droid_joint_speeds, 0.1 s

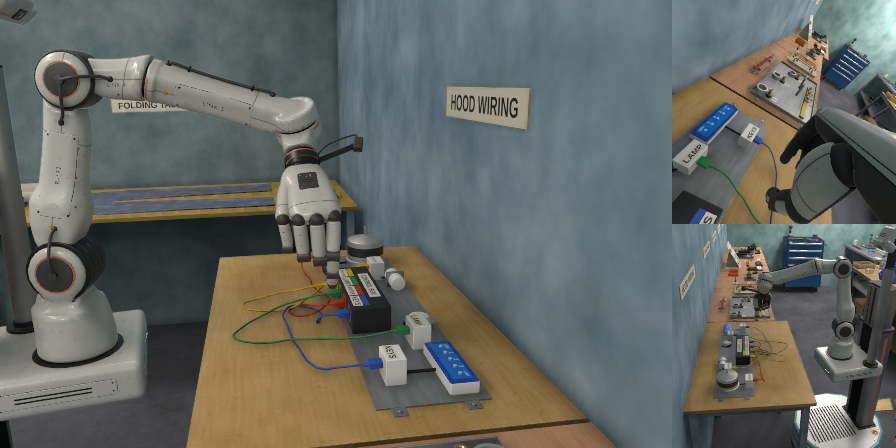R joints 14 2 105 -62 83 78, 523 -247 154, 9 0 -100, -19 -98 -1, 26, tips 21 34 176, 22 99 178, 9 61 105, -14 57 93, -30 55 85. Torso joints 411. Base. Camera 251 -1172 483, 29 93 -24, 95 -30 -2

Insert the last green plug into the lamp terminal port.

[0.06, -0.49, 0.30, 0.04, 0.06, -0.17, 0.82, 0.000, 0.000, 0.000, 0.000, 0.000, 0.000, 0.000, 0.000, 0.000, 0.000, 0.000, 0.000, 0.000, 0.000, 0.000, 0.000, 0.000, 0.000, 0.00]
